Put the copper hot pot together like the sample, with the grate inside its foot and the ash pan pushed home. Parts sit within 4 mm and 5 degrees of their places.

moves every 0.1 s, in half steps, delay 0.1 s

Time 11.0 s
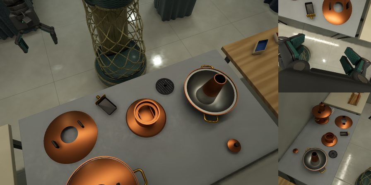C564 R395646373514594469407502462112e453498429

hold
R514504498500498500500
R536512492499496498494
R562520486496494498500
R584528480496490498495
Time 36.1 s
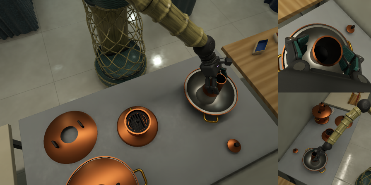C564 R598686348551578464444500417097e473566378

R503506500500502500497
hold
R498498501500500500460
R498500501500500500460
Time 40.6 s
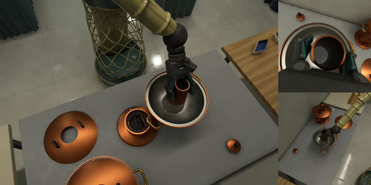C564 R538658322517578440404500472076e433539377

R406482457502528499500e448490498
R412488460502528499500e456494499
R419494465500526500500e465498499
R427496471498524501500e472498498
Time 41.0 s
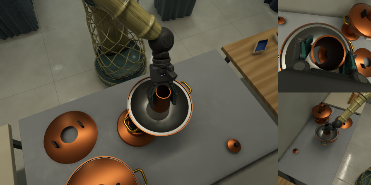C564 R518656313505578438400500493076e423537377

R442500479500520500500
R456500486500516500500
R472498493500510500500
R485496498501506502500
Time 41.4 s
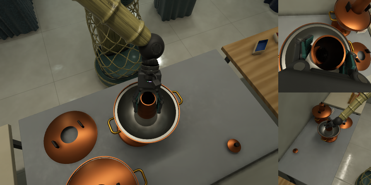C564 R506658308496578437400500507076e419537376

R494494502
hold
R500492503
hold
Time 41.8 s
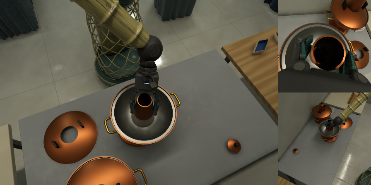C564 R505658307494578438400499509076e419538376

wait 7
R492494499
R480498496500500497500
R474502491e475510493
R474506491500502500500
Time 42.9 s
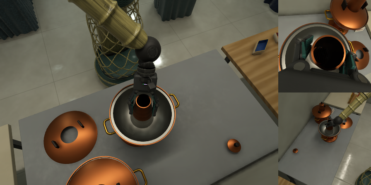C564 R502659306495578438400501508076e416538375

R482508495
R493508501
R498510504
R500514506
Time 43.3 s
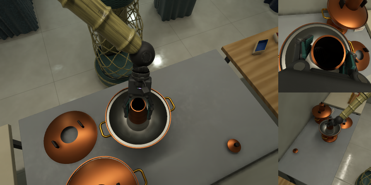C564 R499663304494578438400500509076e416540374

R500514503
R501514502500500500518e499512493
R501506504e496508495
hold
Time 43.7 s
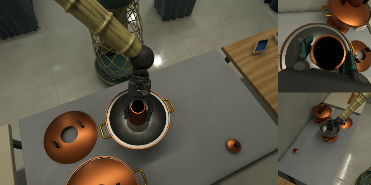C564 R499666304495578437400501509085e416543373

R498502501
hold
hold
hold
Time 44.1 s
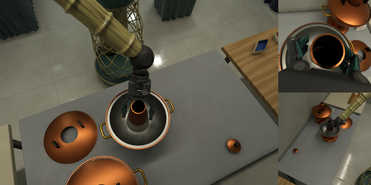C564 R499667304494578438400500509094e416543373

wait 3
R500500500
hold
R502500499
hold
